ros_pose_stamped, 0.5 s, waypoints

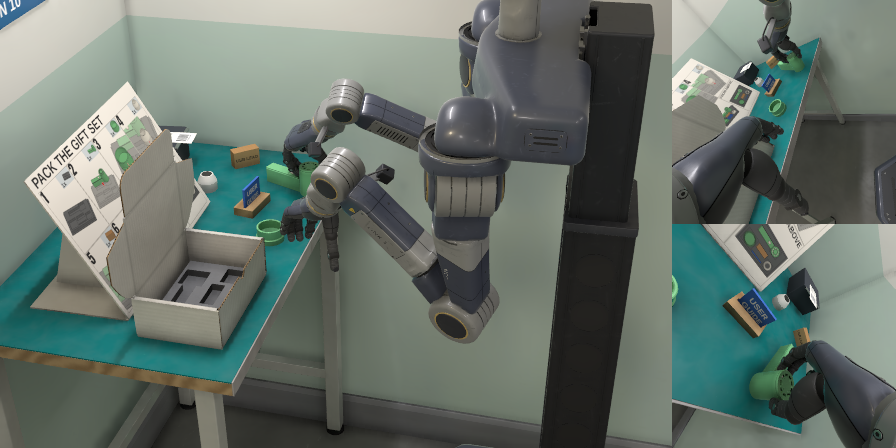R 464 -344 56, -7 -34 -94, 98 -21 0, 38, tips 15 19 124, 24 73 125, 6 72 125, -10 40 61, -21 40 55. L 352 6 93, 0 0 -100, -64 76 0, 96, tips 15 12 123, 21 -106 124, 4 -106 125, -13 -107 122, -28 -104 102. Base. Camera -47 1458 1057, 21 -83 -52, -97 -23 -3
right_pose: {position: {x: 0.4638, y: -0.3442, z: 0.0560}, orientation: {x: 0.764, y: 0.621, z: -0.136, w: 0.110}}
right_gripper: {position: 0.0382}
right_thumb: {thumb_x: 0.0151, thumb_y: 0.0191, thumb_z: 0.1242}
right_index: {index_x: 0.0238, index_y: 0.0726, index_z: 0.1253}
right_middle: {middle_x: 0.0059, middle_y: 0.0720, middle_z: 0.1249}
right_ring: {ring_x: -0.0098, ring_y: 0.0400, ring_z: 0.0612}
right_little: {little_x: -0.0208, little_y: 0.0399, little_z: 0.0548}
left_pose: {position: {x: 0.3523, y: 0.0058, z: 0.0929}, orientation: {x: -0.343, y: 0.939, z: -0.001, w: 0.000}}
left_gripper: {position: 0.0960}
left_thumb: {thumb_x: 0.0151, thumb_y: 0.0120, thumb_z: 0.1231}
left_index: {index_x: 0.0211, index_y: -0.1057, index_z: 0.1242}
left_middle: {middle_x: 0.0040, middle_y: -0.1062, middle_z: 0.1253}
left_ring: {ring_x: -0.0125, ring_y: -0.1069, ring_z: 0.1215}
left_little: {little_x: -0.0281, little_y: -0.1044, little_z: 0.1022}
base: {forward: 0.0000, left: 0.0000, turn_left: 0.000}

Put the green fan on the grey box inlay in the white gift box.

right_pose: {position: {x: 0.4672, y: -0.3029, z: 0.1300}, orientation: {x: 0.660, y: 0.730, z: -0.098, w: 0.148}}
right_gripper: {position: 0.0235}
right_thumb: {thumb_x: 0.0171, thumb_y: 0.0408, thumb_z: 0.1193}
right_index: {index_x: 0.0226, index_y: 0.0610, index_z: 0.1231}
right_middle: {middle_x: 0.0055, middle_y: 0.0614, middle_z: 0.1219}
right_ring: {ring_x: -0.0098, ring_y: 0.0414, ring_z: 0.0571}
right_little: {little_x: -0.0209, little_y: 0.0398, little_z: 0.0527}
left_pose: {position: {x: 0.3519, y: 0.0057, z: 0.0933}, orientation: {x: -0.343, y: 0.939, z: -0.001, w: 0.000}}
base: {forward: -0.0002, left: 0.0000, turn_left: 0.000}
